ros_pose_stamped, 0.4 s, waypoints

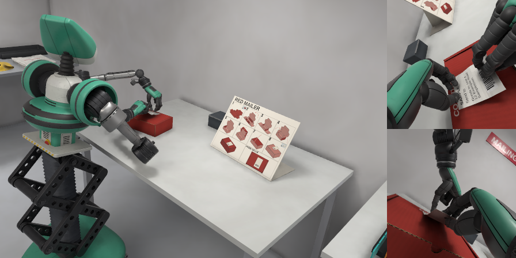R 518 -18 115, 81 6 -58, 58 3 82, 0, tips 15 41 124, 24 52 125, 6 53 125, -10 43 56, -22 41 51. L 601 -2 101, -1 0 -100, -27 96 0, 12, tips 15 -33 124, 24 -60 125, 6 -60 125, -10 -40 66, -22 -39 60. Base. Camera -749 -1347 858, 72 55 -42, 63 -77 6
right_pose: {position: {x: 0.5180, y: -0.0182, z: 0.1147}, orientation: {x: 0.609, y: 0.647, z: 0.337, w: 0.312}}
right_gripper: {position: 0.0000}
right_thumb: {thumb_x: 0.0146, thumb_y: 0.0412, thumb_z: 0.1239}
right_index: {index_x: 0.0238, index_y: 0.0516, index_z: 0.1252}
right_middle: {middle_x: 0.0060, middle_y: 0.0532, middle_z: 0.1252}
right_ring: {ring_x: -0.0098, ring_y: 0.0431, ring_z: 0.0560}
right_little: {little_x: -0.0219, little_y: 0.0415, little_z: 0.0508}
left_pose: {position: {x: 0.6014, y: -0.0020, z: 0.1014}, orientation: {x: 0.135, y: -0.991, z: 0.001, w: 0.003}}
left_gripper: {position: 0.0120}
left_thumb: {thumb_x: 0.0152, thumb_y: -0.0332, thumb_z: 0.1244}
left_index: {index_x: 0.0235, index_y: -0.0604, index_z: 0.1255}
left_middle: {middle_x: 0.0062, middle_y: -0.0602, middle_z: 0.1252}
left_ring: {ring_x: -0.0098, ring_y: -0.0401, ring_z: 0.0665}
left_little: {little_x: -0.0216, little_y: -0.0387, little_z: 0.0601}
base: {forward: 0.0000, left: 0.0000, turn_left: 0.000}

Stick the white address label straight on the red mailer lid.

right_pose: {position: {x: 0.5180, y: -0.0181, z: 0.1147}, orientation: {x: 0.608, y: 0.647, z: 0.337, w: 0.312}}
right_thumb: {thumb_x: 0.0142, thumb_y: 0.0503, thumb_z: 0.1208}
right_index: {index_x: 0.0223, index_y: 0.0474, index_z: 0.1233}
right_middle: {middle_x: 0.0054, middle_y: 0.0491, middle_z: 0.1229}
right_ring: {ring_x: -0.0100, ring_y: 0.0425, ring_z: 0.0558}
right_little: {little_x: -0.0215, little_y: 0.0415, little_z: 0.0511}
left_pose: {position: {x: 0.6020, y: -0.0021, z: 0.0975}, orientation: {x: 0.135, y: -0.991, z: 0.002, w: 0.002}}
left_gripper: {position: 0.0122}
left_thumb: {thumb_x: 0.0153, thumb_y: -0.0338, thumb_z: 0.1244}
left_index: {index_x: 0.0238, index_y: -0.0611, index_z: 0.1253}
left_middle: {middle_x: 0.0069, middle_y: -0.0605, middle_z: 0.1252}
left_ring: {ring_x: -0.0098, ring_y: -0.0409, ring_z: 0.0660}
left_little: {little_x: -0.0214, little_y: -0.0387, little_z: 0.0601}
